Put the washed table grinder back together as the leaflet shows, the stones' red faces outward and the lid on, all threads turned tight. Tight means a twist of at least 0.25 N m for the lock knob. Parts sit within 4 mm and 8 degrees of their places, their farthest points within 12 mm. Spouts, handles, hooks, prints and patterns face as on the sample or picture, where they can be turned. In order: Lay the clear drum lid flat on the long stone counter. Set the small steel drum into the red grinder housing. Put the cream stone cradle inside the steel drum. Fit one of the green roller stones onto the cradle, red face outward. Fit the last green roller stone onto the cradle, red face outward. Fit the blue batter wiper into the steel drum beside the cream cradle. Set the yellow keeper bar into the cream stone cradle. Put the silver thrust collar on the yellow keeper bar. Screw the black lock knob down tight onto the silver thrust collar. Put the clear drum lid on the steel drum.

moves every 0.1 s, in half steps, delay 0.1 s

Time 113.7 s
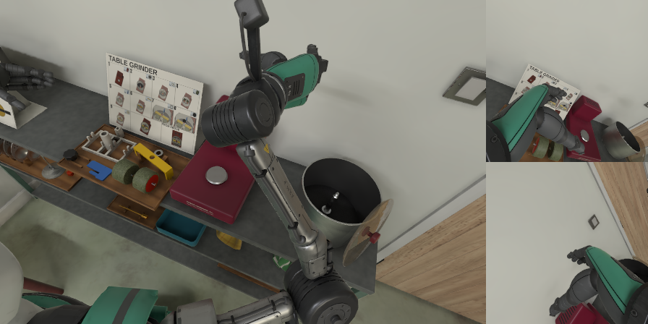C552 R520556353484525595598497517096t515488623i521606624m504606625r487607622l472604602e541615272 L384603378594534493493500400096t515512623i521394624m504394625r487393622l472396602e309648303

hold
B502496496
B506487485
L504500501 B512474471
B517462457
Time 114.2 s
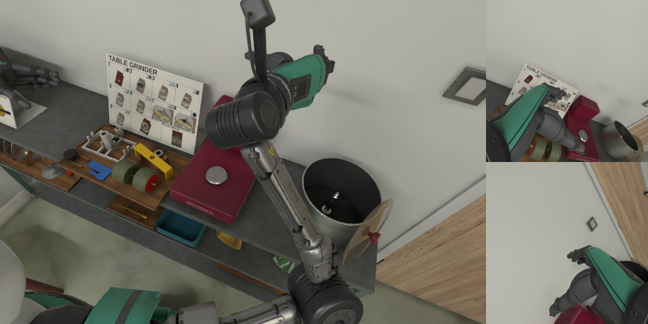C552 R524555351487525596599496514096t515488623i521606624m504606625r487607622l472604602e543615271 L390603380594533490490500401096t515512623i521394624m504394625r487393622l472396602e313648306

B521452446
B523446439
R505500497 B524443436
B523444437
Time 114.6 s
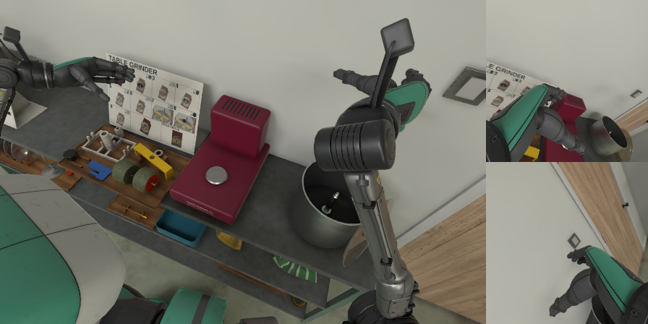C552 R570556337505525597600497496096t515488623i521606624m504606625r487607622l472604602e573615253 L443604390590534473471499404096t515512623i521394624m504394625r487393622l472396602e354648333

B521448442
B518456450
B515466461
B510478474
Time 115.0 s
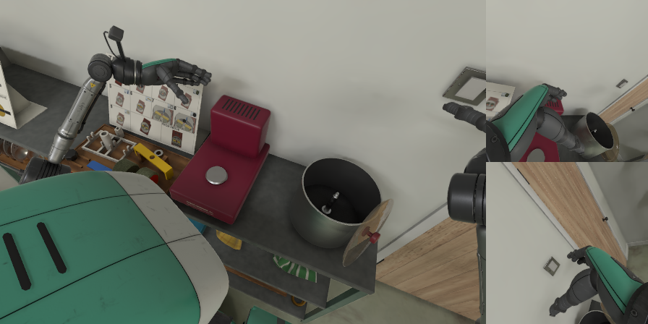C552 R601557320518525595598498482096t515488623i521606624m504606625r487607622l472604602e589615239 L483603390585535461458499409096t515512623i521394624m504394625r487393622l472396602e382648345

B504491489
hold
hold
R492496502498496498500t500505501i500495501m500494500r500495500l500496502 L500492500500500490500t500495501i500505501m500506500r500506500l500504502 B500499499
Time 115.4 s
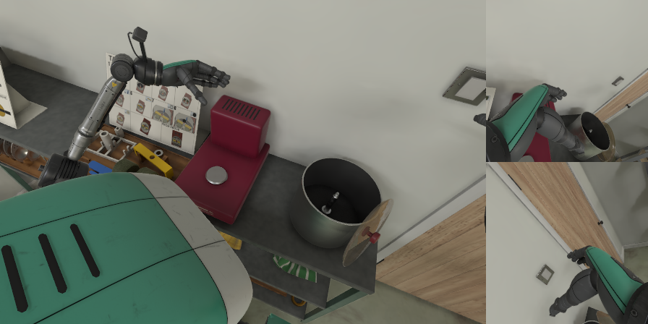C552 R606556316521525595598497479096t515488623i521606624m504606625r487607622l472604602e595615232 L490603390584534458456500410096t515512623i521394624m504394625r487393622l472396602e392648349

R507502503495492497500t500511501i500489501m500489500r500489500l500492504 L520482500498500480500t500489501i500511501m500511500r500511500l500508504
R513504505491484496500t500511501i500488501m500488500r500488500 L536470497497500466500t500489501i500512501m500512500r500512500
R508500509486478493500t500513500i500488500m500488500r500488500l500495502 L538456496496500452500t500487500i500512500m500512500r500512500l500505502
R499496515481472488500t500512500i500489500m500488500r500488500l501494503 L533450499492500440500t500488500i500511500m500512500r500512500l501506503
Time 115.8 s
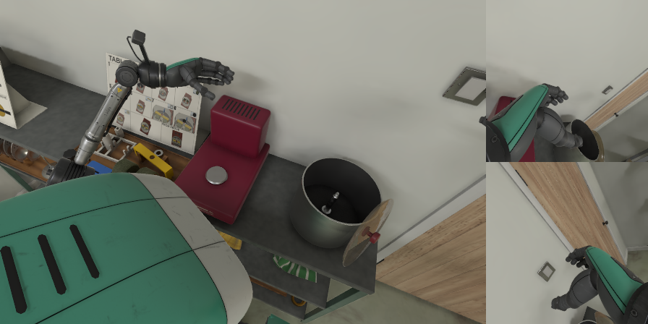C552 R607556316514529595599494487080t515499624i521593626m504595625r488595622l472597606e595615231 L495598389589517458456507410080t515501624i521407626m504406625r488405622l472403606e395652348

R497496517479466486500t500512500i500489500m500488500r500488500l501490503 L531448502489498435500t500488500i500511500m500512500r500512500l501510503
R500498518479462486500t500505500i500499500m500499500r500494500l500490502 L529448504486496433500t500488500i500511500m500512500r500512500l500514502
R504500518480460484500t501518498i500492499m500496499r500495500l500491501 L525450503486496431500t500489500i500511500m500512500r500512500l500515501
R505500515484460481500t500503500i500496500m500496500l500496500 L517456505484496432500t500490500i500505500m500505500r500505500l500512500
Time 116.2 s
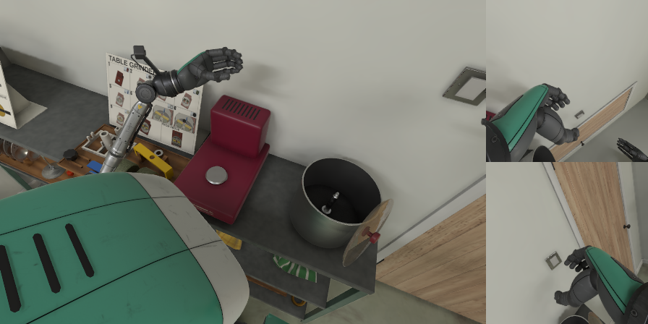C552 R606556320494543590598483514058t515511624i521584626m504585625r488583622l472585609e595615232 L501585390587472459463519409050t515486624i521421626m504421625r488421622l473417609e408664345

R503500514488458480500t500509500i500494500m500495500l500498500 L512462508480494433500t500498500i500506500m500505500r500505500l500505500
R500500512492458479500t499495500i500500501l500499500 L506470511476494435500t500498500m500503500r500503500l500503500
R500500512494458479500t500496500i500501500 L505476513474496436500t500498500m500501500r500503500e606530449
R504502511498458480500 L505486515469498439500t501487497i500507498m500503499e622522436
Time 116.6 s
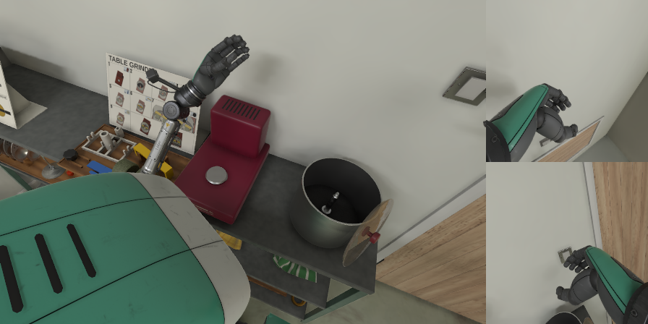C552 R605557323475553581585472545046t515518624i521579626m504580625r488580622l472582609e595616234 L503576392564430470477520405037t515480625i521428626m504427625r488427622l473425609e429674337

R507506513504458479500 L508496517463502442500t500499500i500501500m500501500e640510416
R511514512508458478500 L514508518459510449500t500501500i500499500e631496412
R514516509512458479500 L524514516456518456500t499505501e598486429
R519526510514460481500 L534520515452530465500
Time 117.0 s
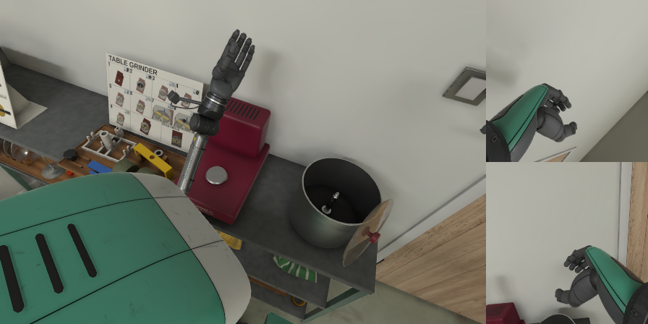C552 R607559325459556572562459567050t515514624i521579625m504580625r488580622l472582609e595618237 L504574396530405491478502403032t515476624i521430625m504428625r488428622l473426609e456676321

R521538512518460480500 L540524514452538473500e449508541
R528554515523462483500 L541530512452542477500e417502572
R535570513526466486500 L545534511453544479500e423490573
R540584508527472490500 L550536506451542482500e442480563
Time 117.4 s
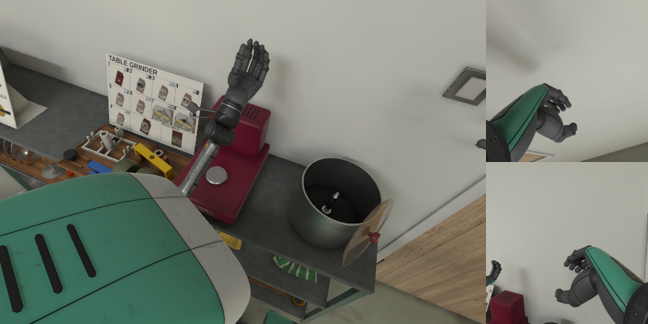C552 R612568327446552567535442573050t515514624i521580625m504580625r488580622l472582609e595625241 L511580400512403520450476417034t515478624i521429625m504428625r488428622l473426609e452676325

R541592502523480495500 L554538503449540482500e456474554
R540594496520486498500 L553538499449538482500e467470550
R535594493516488501500 L551540498447538482500e474466544
R529596490513492501500 L550542496445536483500e480464541
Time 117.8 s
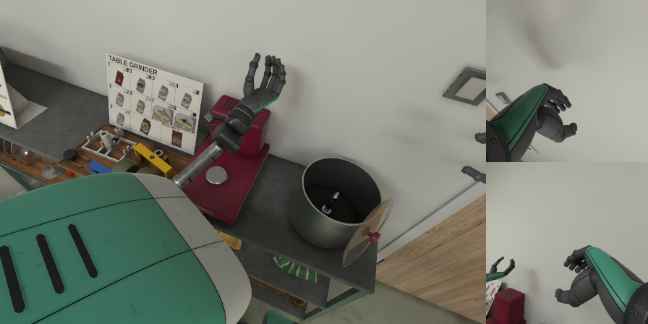C552 R620587327439542567524429566050t515514624i521580625m504580625r488580622l472582609e593637243 L523589402510415552425459447034t515478624i521429625m504428625r488428622l473426609e442671336

R525594485511496504500 L551542491443534483500e486460540
R524594479509498504500 L552546487441530484500e491460537
R522594477507500505500 L552546483441528484500e498460531
R519594474505500505500 L549548482440524486500e505464523
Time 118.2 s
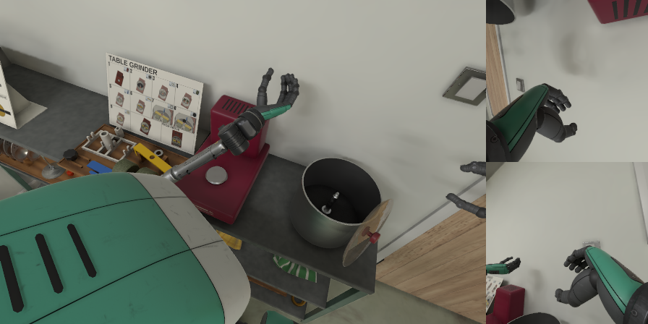C552 R626608324436534569525424560050t515514624i521580625m504580625r488580622l472582609e589649241 L534600401516442580412456485034t515478624i521429625m504428625r488428622l473426609e439664344

R516592468505502505500 L547552478436520489500e507462523
R513590463503502505500 L546552474435518491500e507454525
R509590457503502505500 L543552471433514493500e512458520
R507586454501504504500 L540552467434512495500e516458517
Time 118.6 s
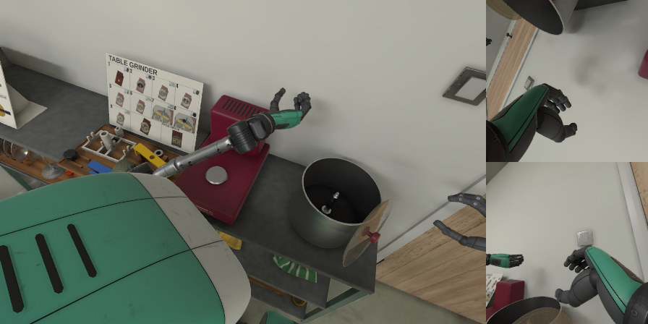C552 R629627316436529571529423557050t515514624i521580625m504580625r488580622l472582609e584659237 L544613397525482595408464517034t515478624i521429625m504428625r488428622l473426609e441655349

R504586452499506504500 L539552461432510498500e514454518
R502586453499506504500 L534550458433506502500e516450517
R497588458499504504500 L531550455431506504500e527468505
R488590474499504504500 L531550451432504506500e532476497
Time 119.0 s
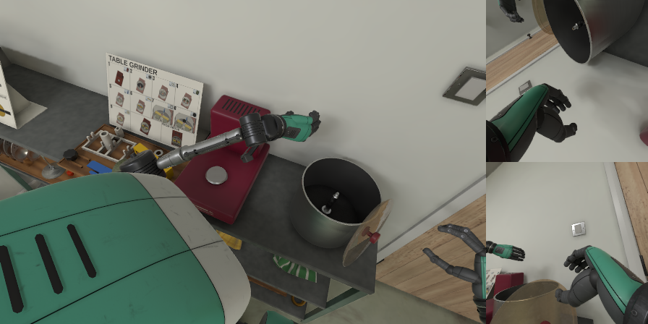C552 R631646306439527574535424555050t515514624i521580625m504580625r488580622l472582609e578667231 L552626389529528591409478536034t515478624i521429625m504428625r488428622l473426609e444646353

R480592492499504504500 L528546447432502508500e534476495
R470586514 L524540446433500510500e539480490
R464576532500500502500 L521542445435500511500
R465560538 L519546445441500512500
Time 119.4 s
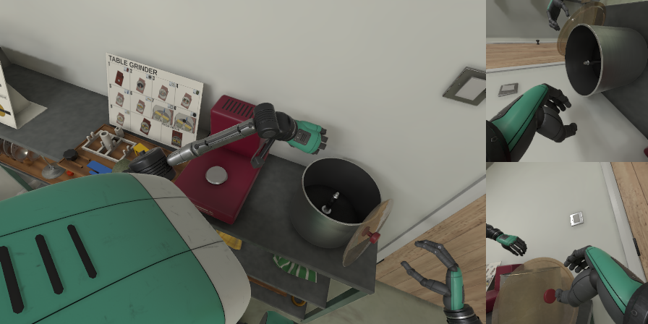C552 R626665306440525576538425555050t515514624i521580625m504580625r488580622l472582609e571674229 L558638377527570566410493544034t515478624i521429625m504428625r488428622l473426609e451641352

R469546537 L515554454449500513500
R477528527 L508550472469500508500
R485518517 L502542489486500503500
R493508508 L500524498
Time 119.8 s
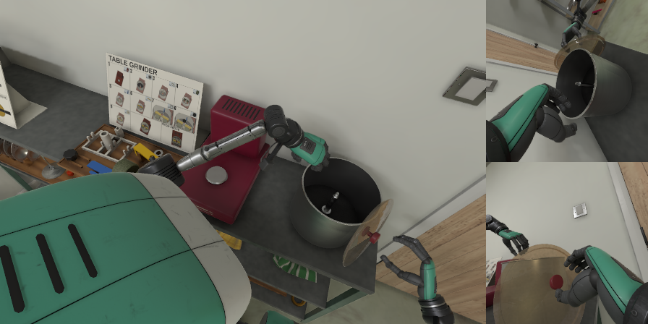C552 R620674313440525576538425555050t515514624i521580625m504580625r488580622l472582609e566679233 L560649368520589542411500545034t515478624i521429625m504428625r488428622l473426609e458643348

L500508500
R500498500
hold
hold
hold
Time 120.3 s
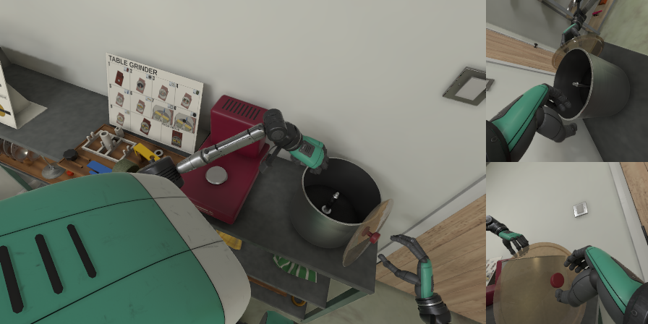C552 R619674314440525576538425555050t515514624i521580625m504580625r488580622l472582609e565679233 L560651368521589541411500545034t515478624i521429625m504428625r488428622l473426609e457645347

L498498500
R500498500 L498498502
hold
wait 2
R495500505 L503512493t500499500i500501500m500501500r500504500l500504500
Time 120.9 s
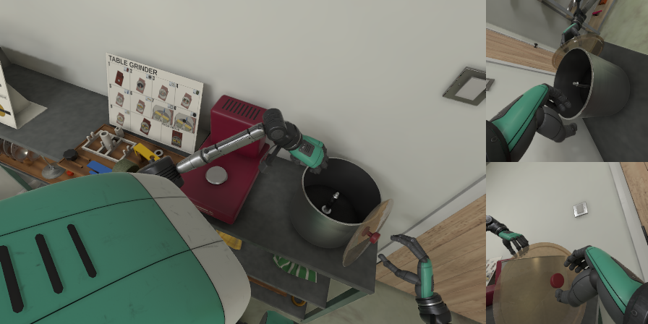C552 R619674314440525576538425555050t515514624i521580625m504580625r488580622l472582609e565679233 L560651368521589541411500545034t515478624i521429625m504428625r488428622l473426609e457645347

R490502512500502502500 L506528491502500500500t501490498i500505499m500503499
R486506519 L508542490t500498500i500502500m500502500r500502500l500502500
R484506522 L505548493t500495500i500502500m500502500r500501500l500501500
R482506522 L501552496t501484496i500508498m500505499
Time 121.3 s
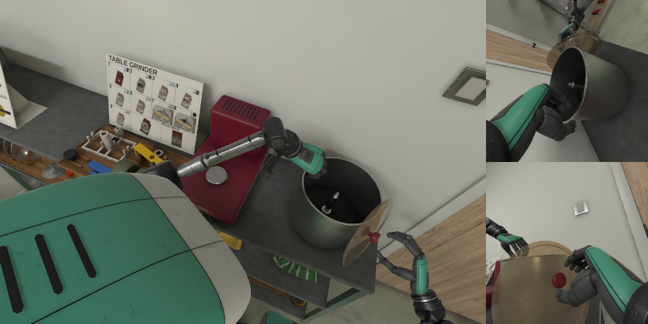C552 R617675317440524576539426554050t515514624i521580625m504580625r488580622l472582609e564680234 L561658366521588542411500545026t515473624i521432625m504431625r488431622l473429609e457648346

R482504522 L500550500t500499500i500501500m500501500
R485506517 L500542502t501490497i500506499m500504499
R490504512 L500534500t499510503i500496502m500499501
R495502507 L500518500t499508502i500497501
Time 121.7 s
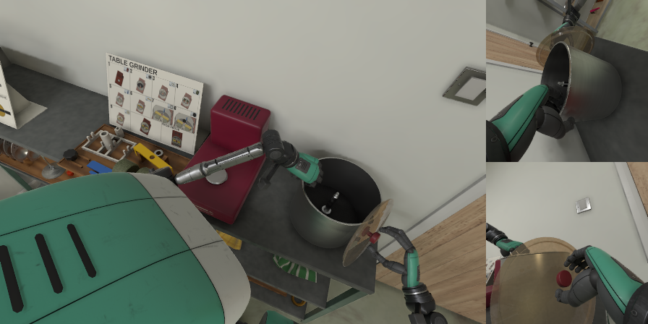C552 R614676321440524576539426554050t515514624i521580625m504580625r488580622l472582609e562682235 L562668366521588542411500545013t516464622i521437624m504434624r488432622l473430609e455653345

hold
L498500500
hold
Rt500503500i500497500m500497500r500497500l500497500 Lt500497500i500503500m500503500r500503500l500503500
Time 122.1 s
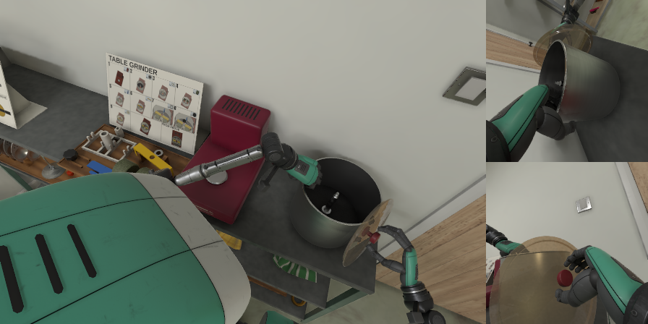C552 R614677322440524576539426554050t515514624i521580625m504580625r488580622l472582609e561682236 L561669366521588542411500545025t515473624i521433625m504433625r488432622l473430609e454654344

Rt500508500i500492500m500492500r500492500l500491500 Lt500495500i500505500m500505500r500505500l500505500
Rt500512500i500488500m500488500r500488500l500488500 Lt500495500i500505500m500505500r500505500l500505500
Rt500511500i500488500m500488500r500488500l500488500 Lt500495500i500505500m500505500r500505500l500505500
Rt500510500i500487500m500488500r500488500l500488500 Lt500496500i500505500m500505500r500505500l500505500
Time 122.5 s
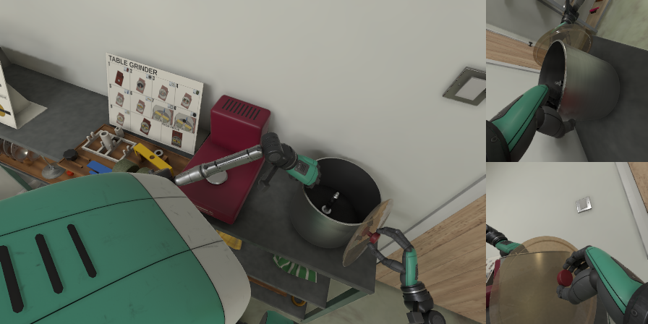C552 R614677322440524576539426554032t515523624i521570626m504570625r488571622l472572609e561682236 L561669366521588542411500545016t515469624i521438625m504438625r488437622l472435609e454654344

R498498500t500505499i500496499m500499499r500496500l500496500 Lt500496500i500505500m500505500r500505500l500505500
Rt502522493i499489496m500496497 Lt500496500i500506500m500505500r500505500l500505500
Rt504538484i499483493m500493496 Lt500496500i500506500m500506500r500505500l500505500
Rt504540482i499479492m501490496 Lt500495500i500506500m500506500r500505500l500505500
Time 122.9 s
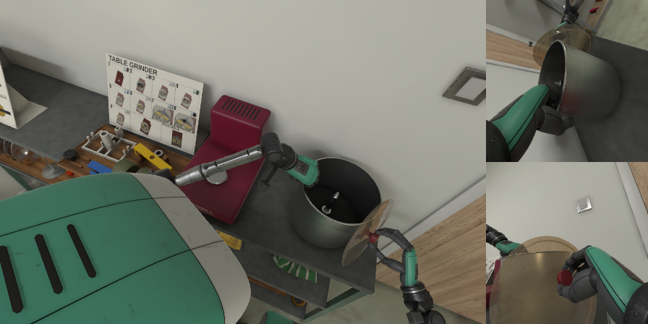C552 R614677322440524576539426554027t515525624i521568626m504568625r488564622l472566609e561682236 L561669366521588542411500545004t515464624i521444626m504444626r488443622l472441609e454654344

Rt505540482i499475491m501486495r500499500l500499500 Lt500495500i500504500r500505500l500505500
Rm501484495r500496500l500497500 Lt501492498i500506498m500502499r500506499l500507500
Lt503476489i499513493m500505496r500504498l501505500
Lt505462478i498520489m501509494r501506497l501503499
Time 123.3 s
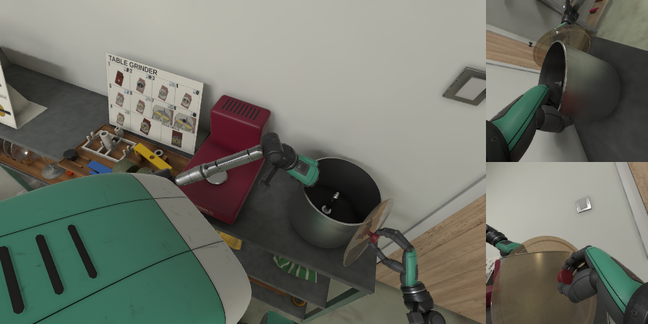C552 R614677322440524576539426554026t515528624i521568626m504569626r488562622l472564609e561682236 L562669366521588542411500545000t515462625i521448626m504448626r487447622l471446610e454654344

L498500500t506459475i497521488m501510494r501507497l502505498
R500496498 Li497522489r501506497
R508486488 Lm500510495l502504498
R516476478 L498496500r502507497
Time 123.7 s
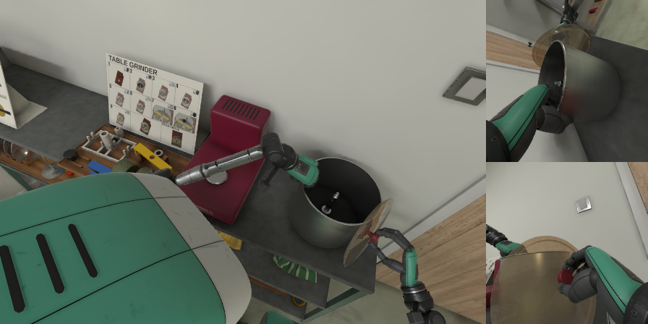C552 R614676321440524576539426554026t515527624i521568626m503569626r488561622l472563609e561682236 L562669366521588542411499546000t515461624i522448625m505449624r487447622l472447610e455654344

R524470466496496493500 L492486502r501506497
R529470461490490484500 L483476506
R524480466487486476500e549458482 L468470513
R513492475486484472500 L455468518t505462477i497524487l500503499
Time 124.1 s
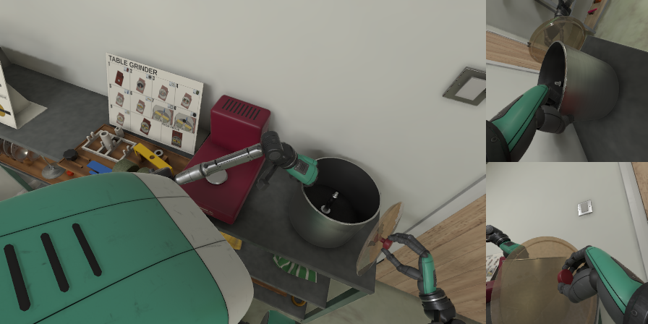C552 R620672314439532572531426559026t515527624i521568626m503569626r488561622l472563609e567678233 L560669366520589541411499546000t516460624i522447626m504448625r487446622l473446610e454654345

R504498481484484471500 L447470519
R501500485484484471500 L445474520
R500502490484484471500 L446470515
R497504495484484471500 L444472518
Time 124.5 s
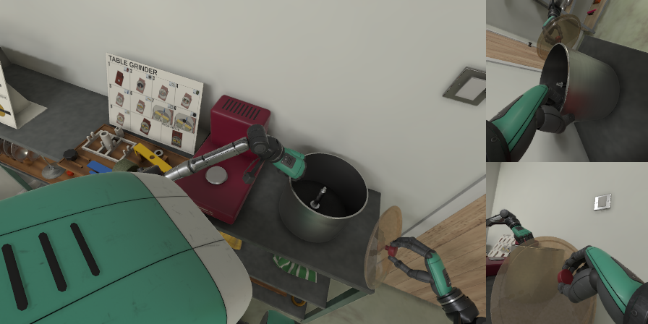C552 R622673311440553560508429570026t515527624i521568626m503569626r488561622l472563609e575670231 L550667370520589541411499546000t518459623i521447626m504448625r487446622l473447609e447655347

R492504500484484471500 L447476519
R488506502484484471500 L445480520
R485508505484484471500 L449480519
R481510508484484471500 L452484516
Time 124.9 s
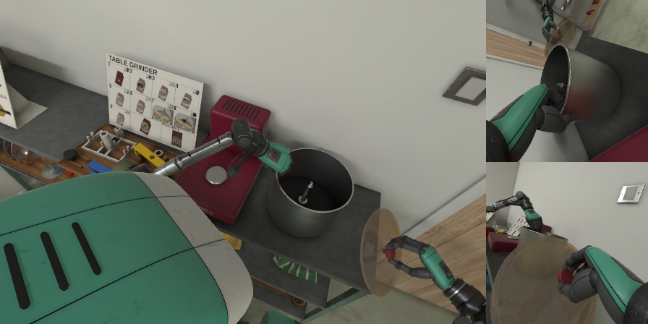C552 R621676311447572545484439578026t515527624i521568626m503569626r488561622l472563609e580665232 L540666374520589541411499545000t519458623i521446626m504448626r487446622l473449609e438657349

R480512510484486471500 L462492512
R478514511484484471500 L471498510
R478516513484484471500 L481498506
R477518515484484471500 Lm501513493r502507497
